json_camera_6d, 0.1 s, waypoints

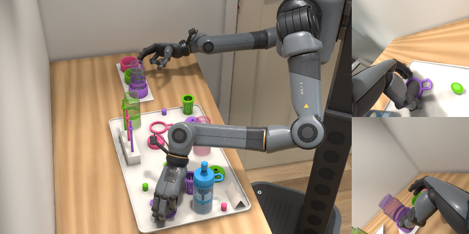R -96 -205 1940, -57 70 -44, -81 -37 45, 75, tips 17 1 123, 28 93 125, 6 93 125, -13 40 67. L -31 259 1499, 1 77 64, 33 -60 73, 70, tips 16 -4 124, 27 -90 125, 6 -90 124, -13 -40 67. Camera 1183, 0 -77 -64
{"right": {"position": [-0.096, -0.205, 1.940], "rotation": [-0.150, -0.614, -0.775, -0.809, -0.374, 0.453], "gripper": 0.075, "thumb": [0.017, 0.001, 0.123], "index": [0.028, 0.093, 0.125], "middle": [0.006, 0.093, 0.125], "ring": [-0.013, 0.040, 0.067]}, "left": {"position": [-0.031, 0.259, 1.499], "rotation": [-0.944, -0.204, 0.258, 0.329, -0.601, 0.728], "gripper": 0.070, "thumb": [0.016, -0.004, 0.124], "index": [0.027, -0.090, 0.125], "middle": [0.006, -0.090, 0.124], "ring": [-0.013, -0.040, 0.067]}}

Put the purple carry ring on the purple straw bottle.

{"right": {"position": [-0.096, -0.205, 1.940], "rotation": [-0.154, -0.608, -0.779, -0.810, -0.373, 0.451], "gripper": 0.075, "thumb": [0.017, 0.001, 0.123], "index": [0.028, 0.092, 0.125], "middle": [0.006, 0.092, 0.125], "ring": [-0.013, 0.040, 0.067]}, "left": {"position": [-0.031, 0.264, 1.502], "rotation": [-0.944, -0.204, 0.258, 0.329, -0.601, 0.728], "gripper": 0.069, "thumb": [0.017, -0.004, 0.124], "index": [0.028, -0.090, 0.125], "middle": [0.006, -0.089, 0.125], "ring": [-0.013, -0.040, 0.067]}}
